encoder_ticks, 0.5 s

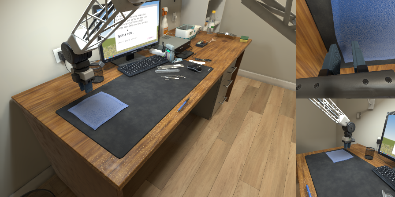R joints -42 38 16 71 0 54 85, 801 697 80, 0 0 -100, -68 -73 0, 25. Camera 49 498 542, 80 -11 -59, -13 -99 0
1573,2486,2229,2861,2047,2667,3011,25

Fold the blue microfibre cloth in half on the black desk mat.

1569,2518,2222,2827,2052,2674,3055,25
